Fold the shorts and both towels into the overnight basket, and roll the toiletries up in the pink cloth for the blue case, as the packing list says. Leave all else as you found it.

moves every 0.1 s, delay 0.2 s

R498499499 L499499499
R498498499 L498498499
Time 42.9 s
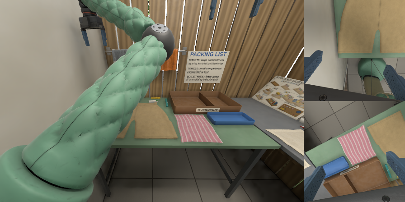C527 R570477359500600500403500525110e636452255 L422495422500600500597500475110e507495349

R498494499e498498509 L498495499e497500504
R498490499e499493508 L498491498e498495504
R498486498e499488508 L498486498e498490504
R499482498e499485508 L498482498e498487504
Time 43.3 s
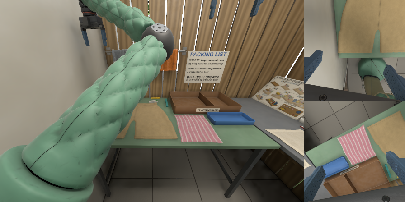C527 R569476359500600500403500525110e636452255 L422495422500600500597500475110e507496348

R499479499e499483509 L498479499e497484504
R498475499e498481510 L499476499e497482504
R498473499e497480510 L499473499e496481504
R498473499e497480509 L498474499e496481504
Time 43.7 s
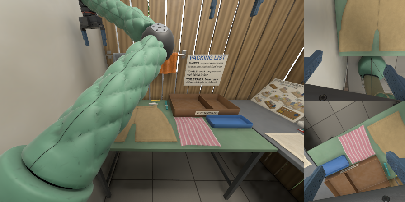C527 R570476359500600500403500525110e636453255 L422495422500600500597500476110e507496348

R498474499e498480509 L498475499e496480504
R498477499e498481509 L498478499e497482504
R499477499e498481509 L499477499e497482504
R499479499e499481509 L499479499e498484504
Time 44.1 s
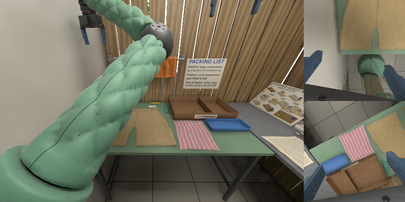C527 R569475359500600500403500525110e635453255 L422493422500600500597500476110e507496348

R499478499e499481509 L498478499e498483504
R498478498e498481509 L498478499e497483504
R498477499e498481509 L498477498e497482504
R498478499e498482509 L498480498e498484504
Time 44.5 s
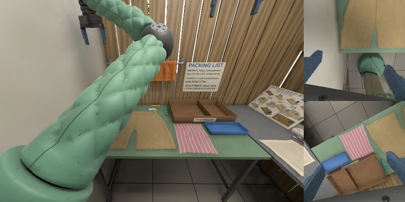C527 R570475359500600500403500525110e635453255 L422493422500600500597500476110e507496348

R498479499e499482509 L498480499e498484504
R498478498e498482509 L499479499e497483504
R499478499e498482509 L499478499e497483504
R498478499e498482510 L498478499e497484504
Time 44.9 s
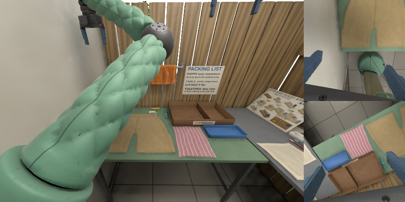C527 R569475359500600500403500525110e635452255 L422494422500600500597500476110e507496348

R498479499e499482510 L498479499e497484505
R498478498e499481509 L498479498e497483504
R498479498e498481509 L498480498e498484504
R498478499e498481510 L498478498e497483504
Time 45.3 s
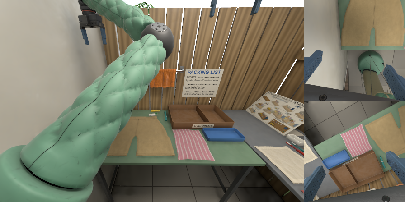C527 R569475359500600500403500525110e635452255 L422494422500600500597500476110e506496348

R498477499e498481510 L498478499e497483505
R498476499e498480510 L498476499e496482504
R498478498e498482510 L498478499e497483504
R498478499e498482510 L498478499e497483504
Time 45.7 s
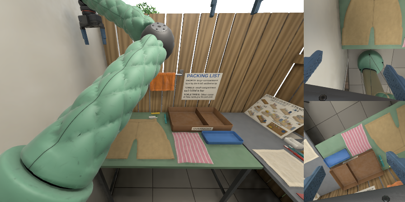C527 R569475359500600500403500525110e635453255 L422494422500600500597500475110e507496348

R498478499e498481510 L498479499e497484505
R498477499e498481510 L498478498e497483505
R498477498e498481510 L498478498e497483504
R498478498e498482510 L498479498e497483504
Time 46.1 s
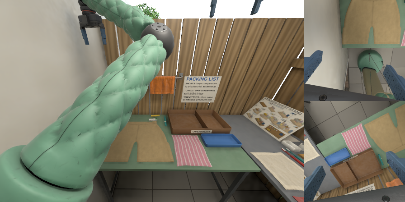C527 R569475359500600500403500525110e635453254 L422494422500600500597500476110e506496348

R498480498e499482510 L498481499e498485504
R499484499e500482509 L499484499e499486505
R499489499e499487510 L499489499e499491505
R498493499e498494510 L498493499e497497505
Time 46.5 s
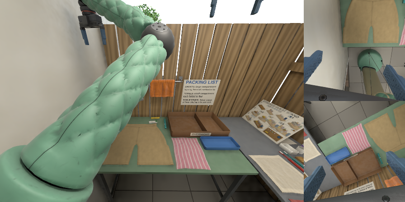C527 R569476358500600500403500525110e635453254 L422494421500600500597500476110e507496348

R498496499
hold
L498498498
hold
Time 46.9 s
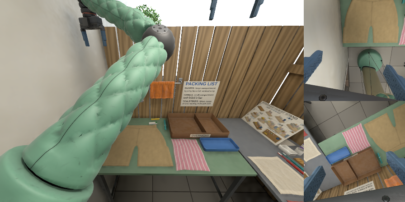C527 R569477359500600500403500525110e636452254 L422496422500600500597500475110e507496348

hold
B500499500
B501494500
B504485500
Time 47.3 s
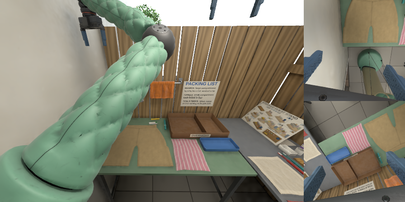C527 R569477358500600500403500525110e636452254 L422495421500600500597500476110e507495348

B506475500
B508466500
B510459500
B511454500
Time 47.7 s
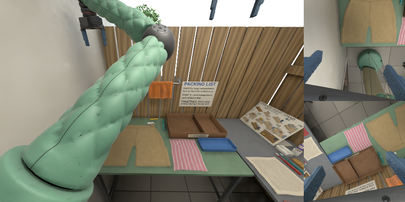C527 R570477359501600500403501525110e637452254 L422496422500600500597499476110e508496348

B511451500
B512449500
B512449500
B511453500
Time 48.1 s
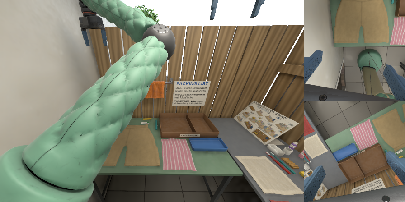C527 R570477359500600500403500525110e632452254 L422495421500600500597500475110e504496348

B510456499
B509463499
B506472499
B504481500
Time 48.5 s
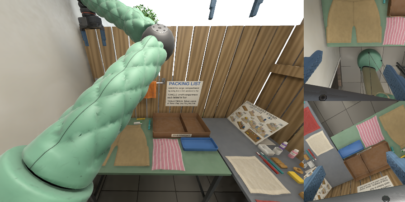C527 R569477359500600500403500524110e633451254 L421495421500600500597500476110e504495348

B502491500
hold
hold
hold
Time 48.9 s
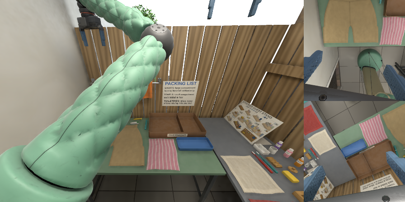C527 R568477359500600500403500524110e632451255 L420495421500600500597500476110e504495348

hold
hold
hold
hold
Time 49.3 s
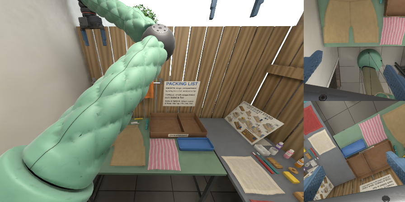C527 R569477359500600500403500525110e637451254 L422496421500600500597500476110e508495348

hold
hold
R496498499 L496500499
R498499499
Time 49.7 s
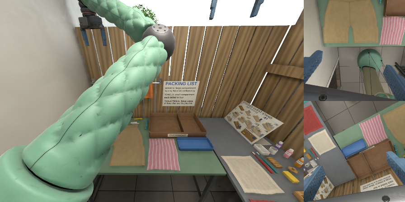C527 R569477359500600500403500525110e635452254 L422495421500600500597500475110e507495348

L498499498500500501500
R500499498 L495498498500501502500
L492497498500501503500
L488497498500501504500
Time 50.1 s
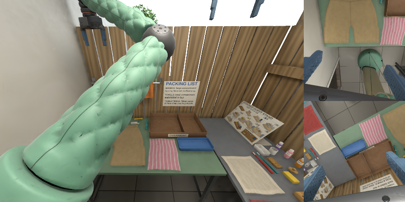C527 R570477359500600500403500525110e636452254 L421495421499600500597501475110e508496348

L484498497500501505500e493512511
L480497497500502506500e492514513
L479497497499502507500e492514513
L477494496499502509500e492514513
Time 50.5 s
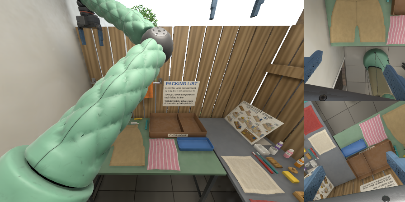C527 R570477358500600500403500525110e636452254 L416495421493600500596507474110e506497349

L476494496499503510500e492516513
L475492494498503511500e490517514
L473491493497503512500e489519515
L472489492496503513500e489521516
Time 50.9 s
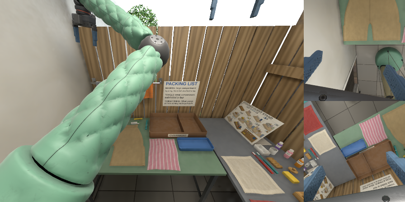C527 R570477358500600500403500525110e636452254 L407493420479598499593519470110e504502353

L470487492495504514500e488522516
L470485491494505515500e488524516
L472482490493505516500e487525516
L474479489491505518500e487527517
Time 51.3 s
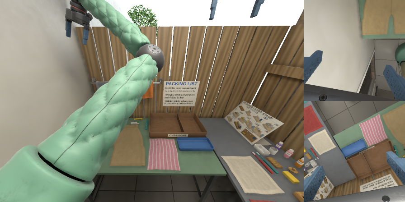C527 R570477358500600500403500525110e636452254 L396488417461592494586535463110e500508358

L475477488489504518500e485528517
L478473488487504519500e484530517
L482470487486504520500e485533516
L488468488484504520500e484534516
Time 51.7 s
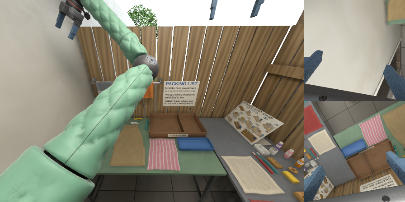C527 R570477358500600500403500525110e636452254 L385479413438577486572549451110e496518364

L493465489481504521500e484536515
L499463490479502521500e483537514
L507460492477501522500e481539514
L515459494475500522500e481539513
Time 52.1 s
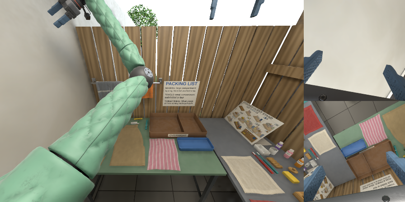C527 R570477358500600500403500525110e636452254 L381465408417550474553553434110e490530370

L524460498473498522500e481542511
L534461501472496522500e479544510
L542465504471494522500e475545510
Re497503511 L547471504474490522500e471545508
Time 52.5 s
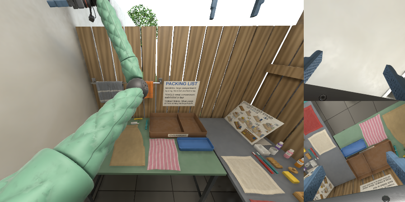C527 R570477358500600500403500525110e636452254 L390448407408510462539539417110e483545375

L546479501479487521500e464543508
L536487494488487518500e459538506
L523496486497487516500e453530506
L512502480504489514500e452525504
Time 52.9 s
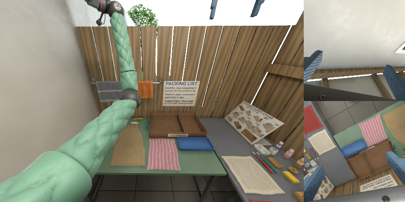C527 R569477358500600500403500525110e636452253 L409438409418468452543521412110e472563378

L505504477509491514500e452520502
L501507475512493513500e453514501
L500510474513493513500e451513499
L500512475514494513500e452512497
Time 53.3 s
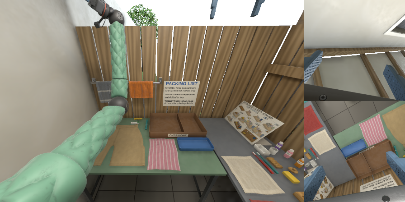C527 R569477358500600500403500525110e636452253 L415439402434456439549536421110e453574380

L500514476514495514500e453509496
L502515478514496515500e454509494
L503517479513497516500e453509492
L504519481513497516500e453508490
